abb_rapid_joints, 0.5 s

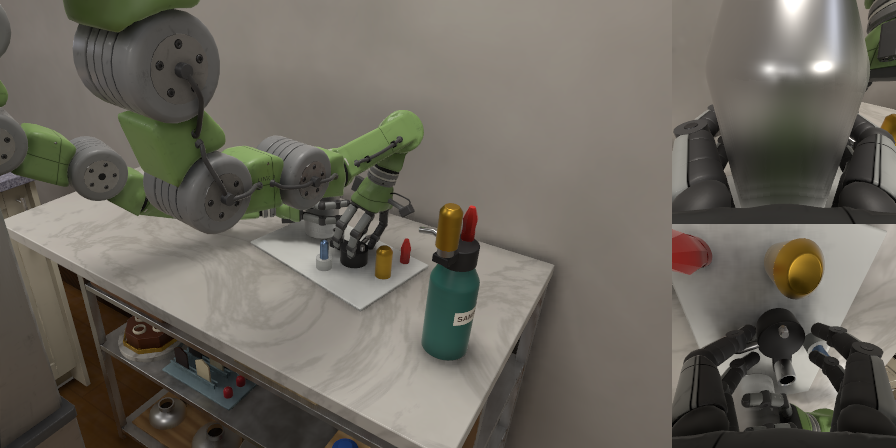R joints 6 16 50 27 140 137 -52, 545 -200 972, -22 22 -95, -97 4 24, 62, tips 18 -39 147, 18 39 147, -18 39 147, -18 -39 147. L joints -17 -4 50 19 138 -44 -32, 636 -100 1010, 69 -73 0, -73 -69 0, 93, tips 18 56 147, 18 -53 146, -18 -53 146, -18 53 146. Torso joints 842. Base. Camera -293 -674 1556, 74 46 -49, 54 -84 2
T_ROB_R: MoveAbsJ [6.2,16.0,49.9,27.4,139.9,136.8,-51.8], vmax, fine, tool0;
T_ROB_R: g_MoveTo 61.7;
T_ROB_R: Set_thumb [18.4,-39.2,146.8];
T_ROB_R: Set_index [18.4,38.5,146.8];
T_ROB_R: Set_middle [-18.4,38.5,146.8];
T_ROB_R: Set_ring [-18.4,-38.7,146.6];
T_ROB_L: MoveAbsJ [-16.8,-3.5,49.7,19.0,138.2,-44.4,-31.7], vmax, fine, tool0;
T_ROB_L: g_MoveTo 93.0;
T_ROB_L: Set_thumb [18.4,55.8,146.6];
T_ROB_L: Set_index [18.4,-53.2,146.5];
T_ROB_L: Set_middle [-18.4,-53.2,146.5];
T_ROB_L: Set_ring [-18.4,53.2,146.5];
Set_torso [842.3];
Set_base [0.0,0.0,0.0];

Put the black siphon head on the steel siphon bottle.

T_ROB_R: MoveAbsJ [6.1,16.8,46.0,28.7,142.3,133.1,-49.6], vmax, fine, tool0;
T_ROB_R: g_MoveTo 62.1;
T_ROB_R: Set_thumb [18.4,-39.5,146.8];
T_ROB_R: Set_index [18.4,38.9,146.8];
T_ROB_R: Set_middle [-18.4,38.9,146.8];
T_ROB_R: Set_ring [-18.4,-38.6,146.8];
T_ROB_L: MoveAbsJ [-16.8,-3.4,49.6,19.0,138.2,-44.4,-31.7], vmax, fine, tool0;
T_ROB_L: g_MoveTo 77.3;
T_ROB_L: Set_thumb [18.4,48.5,146.6];
T_ROB_L: Set_index [18.4,-43.8,146.4];
T_ROB_L: Set_middle [-18.4,-43.8,146.4];
T_ROB_L: Set_ring [-18.4,43.8,146.4];
Set_base [0.1,0.0,0.0];
